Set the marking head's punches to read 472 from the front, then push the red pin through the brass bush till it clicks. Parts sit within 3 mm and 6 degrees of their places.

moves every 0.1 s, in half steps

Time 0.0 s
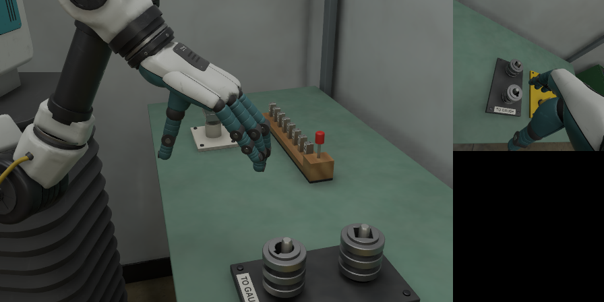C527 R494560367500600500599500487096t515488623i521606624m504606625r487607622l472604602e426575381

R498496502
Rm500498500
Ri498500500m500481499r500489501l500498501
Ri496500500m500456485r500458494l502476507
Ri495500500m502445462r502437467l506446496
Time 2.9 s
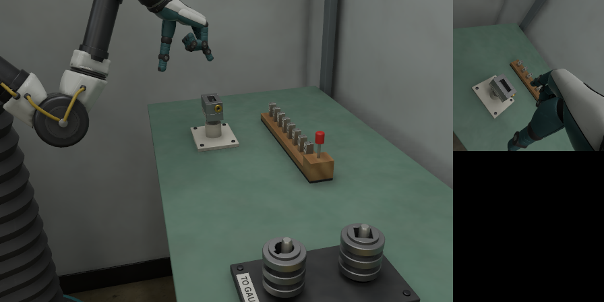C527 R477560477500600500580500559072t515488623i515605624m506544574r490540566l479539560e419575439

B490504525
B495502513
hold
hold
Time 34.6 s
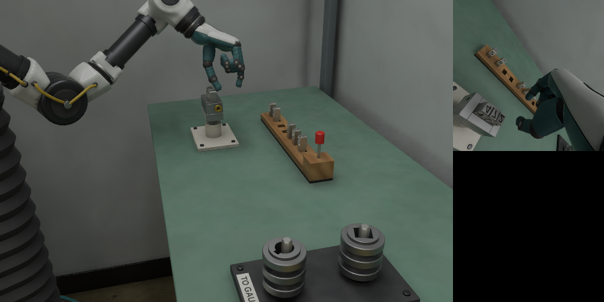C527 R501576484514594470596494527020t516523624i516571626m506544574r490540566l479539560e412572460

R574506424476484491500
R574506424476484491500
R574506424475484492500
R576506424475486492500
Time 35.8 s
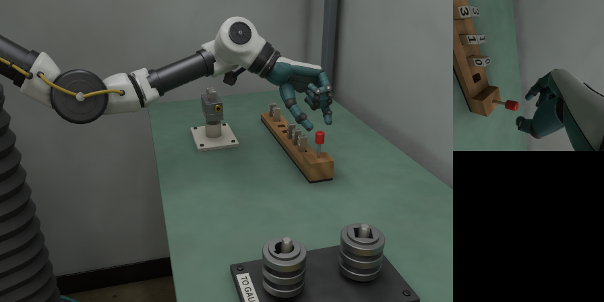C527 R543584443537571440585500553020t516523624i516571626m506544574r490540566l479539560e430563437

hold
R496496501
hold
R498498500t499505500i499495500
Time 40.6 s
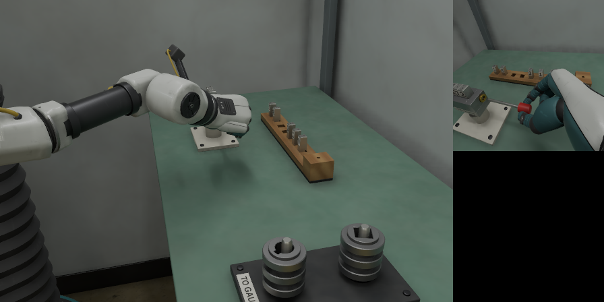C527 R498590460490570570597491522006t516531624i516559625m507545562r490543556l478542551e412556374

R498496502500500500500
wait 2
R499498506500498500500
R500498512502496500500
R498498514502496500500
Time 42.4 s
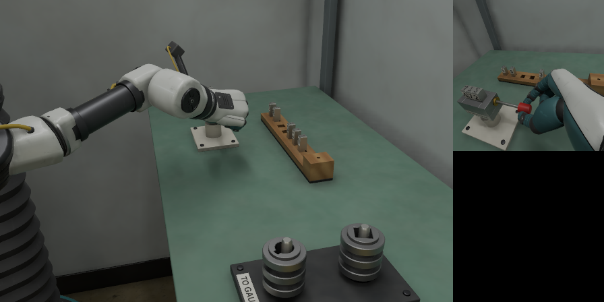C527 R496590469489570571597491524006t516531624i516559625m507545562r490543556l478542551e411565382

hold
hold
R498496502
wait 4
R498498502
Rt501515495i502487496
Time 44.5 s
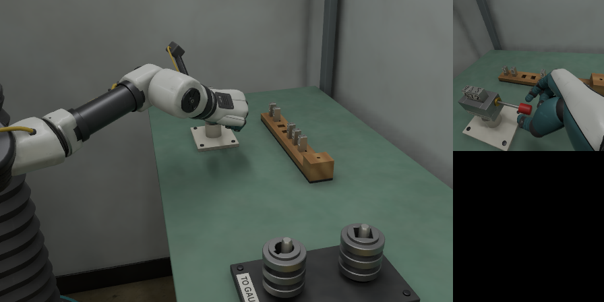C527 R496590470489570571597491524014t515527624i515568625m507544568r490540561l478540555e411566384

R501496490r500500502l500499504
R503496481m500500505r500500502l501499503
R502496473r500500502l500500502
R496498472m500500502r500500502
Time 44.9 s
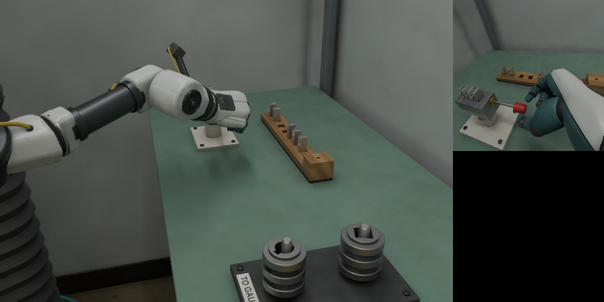C527 R497590466489570571597491524013t515527624i515567625m507543573r490540563l479539559e412563380

R483498480r500500502
R475498492r500500502
R473498498
R482498501
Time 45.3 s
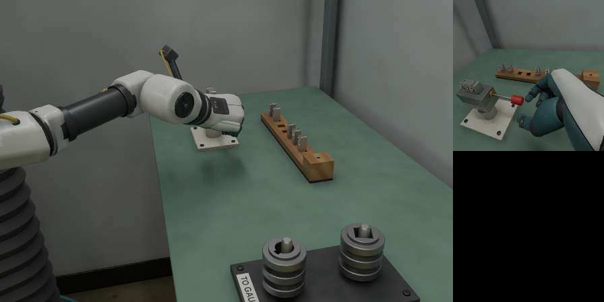C527 R494590463489570571597491524013t515527624i515567625m506543574r490540566l478539559e410558374

R490498501
hold
hold
hold
R497496505
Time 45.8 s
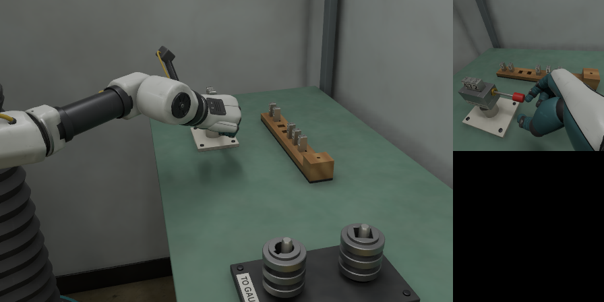C527 R493591463489570571597491524013t515527624i515567625m506543574r490540566l478539559e410557373

R497496508
R496496513
R496496515
R494496515
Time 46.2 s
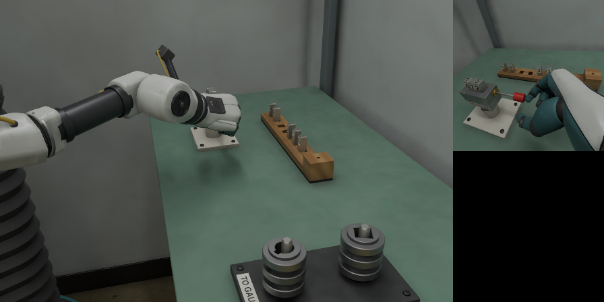C527 R492591464489570571597491524013t515527624i515567625m506543574r490540566l478539559e410559375

R494496517
R492496517
R493496521
R493498519
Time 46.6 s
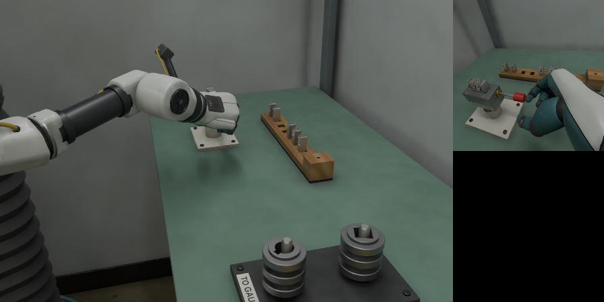C527 R492590466489570571597491523013t515527624i515567625m506543574r490540566l478539559e409562377

R493498519
R491496522
R492496525i501500501
R492496529
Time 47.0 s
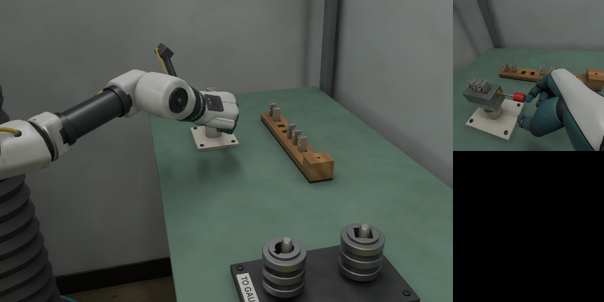C527 R492590467490570570597491523013t515527624i515567625m506543574r490540566l478539559e408564379

R492498529
R492498525
R493498523
R493498521
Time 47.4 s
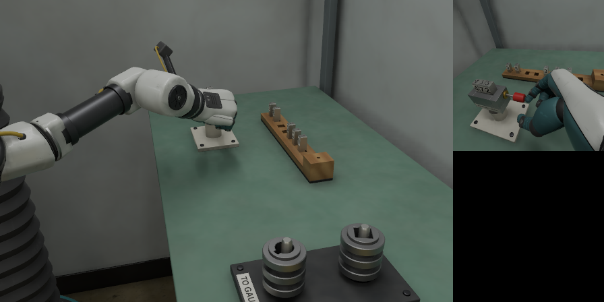C527 R491590471490570570597491523012t515527624i515566625m506543574r490540566l478539559e408567382

R493498521
R491498524
R493498523
R493498523
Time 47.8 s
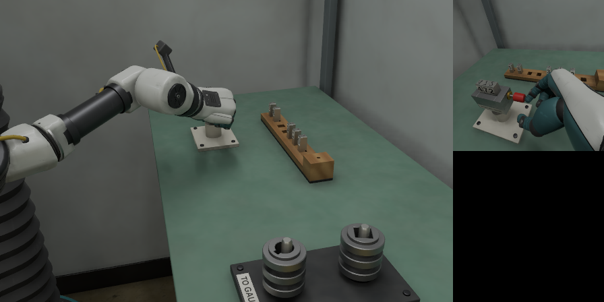C527 R490590473490570570597491523012t515527624i515566626m506543574r490540566l478539559e407570385

R493498523
R493498523
R493498523
R493498519
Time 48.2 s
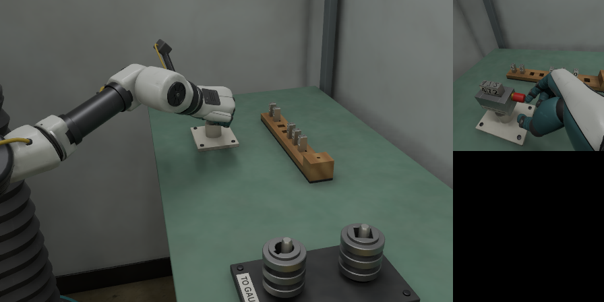C527 R490590475490570570597491523012t515527624i515566625m506543574r490540566l478539559e407572388

hold
hold
R496498513t500498500i502502500
R498494498502496502500t500487500i502516500
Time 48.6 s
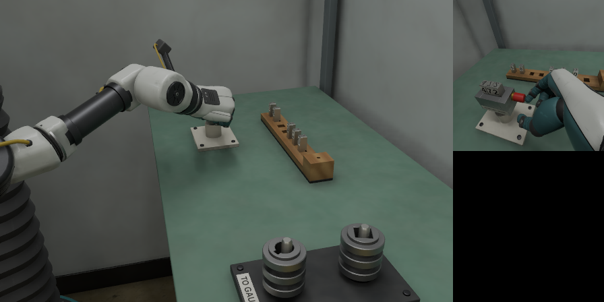C527 R490590475490570570597491523013t515527624i515566625m506543574r490540566l478539559e407572388

R503486479i503518500
R507470465t500490500i502519500m500500501
R510458458i500505499
R507446463i498497500
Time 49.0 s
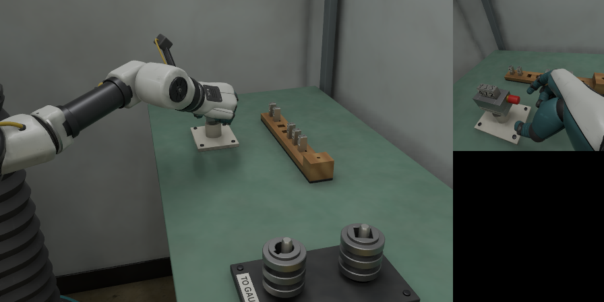C527 R491586470489570571597491524035t515515624i517585625m506543574r490540566l478539559e410561378

R506442469
R503446477
R502456486i499498500
R499474494
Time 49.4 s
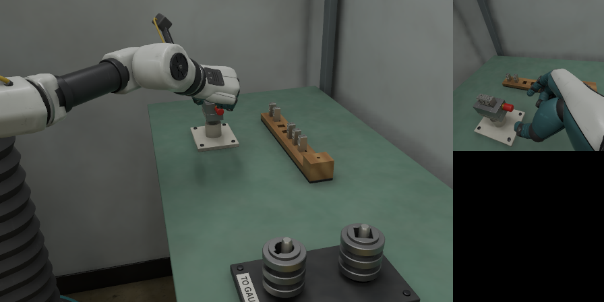C527 R492576464489570571597491524033t515514624i515580625m506543575r490540566l478539559e416542368

hold
hold
hold
hold
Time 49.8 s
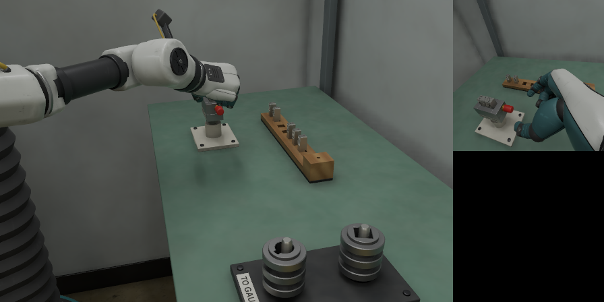C527 R492575464488570571597492524033t515514624i515580625m506543575r490540566l478539559e416539367

hold
hold
hold
hold
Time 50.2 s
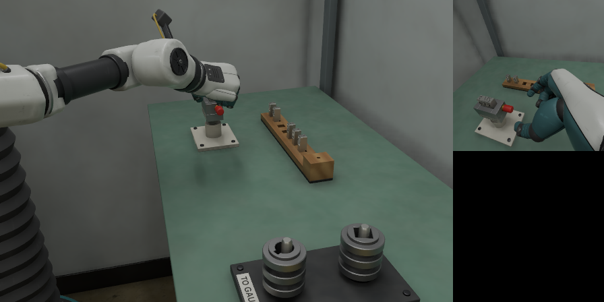C527 R492575464488570571597491524033t515514624i515580625m506543575r490540566l478539559e416539367

hold
hold
hold
hold
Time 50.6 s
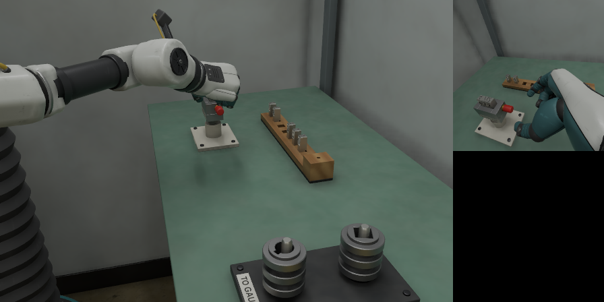C527 R492575464488570571597491524033t515514624i515580625m506543575r490540566l478539559e416539367

done
